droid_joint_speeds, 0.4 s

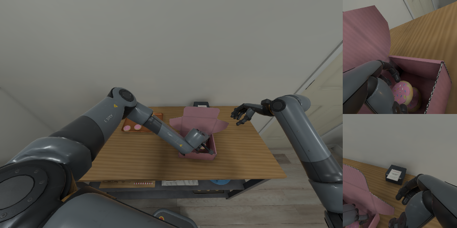R joints 32 42 -16 99 66 -78 27, 620 -182 243, -23 42 -88, 96 26 -13, 40, tips 17 19 124, 26 75 125, 6 75 124, -15 75 121. L joints 77 32 -113 97 23 -46 103, 537 -42 45, 0 1 -100, -94 35 0, 29, tips 17 -15 108, 27 -78 109, 6 -45 63, -14 -43 57. Torso joints 774. Base. Head 18 45. Camera 128 25 691, 67 21 -71, 30 -95 0

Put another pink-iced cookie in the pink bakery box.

[0.00, 0.00, 0.00, 0.00, 0.00, 0.00, 0.00, 0.58, 0.000, 0.000, 0.000, 0.000, 0.000, 0.000, 0.000, 0.000, 0.000, 0.000, 0.000, 0.000, -0.17, -0.10, 0.00, -0.21, -0.12, 0.06, 0.02, 0.85, 0.000, 0.000, 0.000, 0.000, 0.000, 0.000, 0.000, 0.000, 0.000, 0.000, 0.000, 0.000, 0.000, 0.000, 0.000, 0.000, 0.00, 0.00]
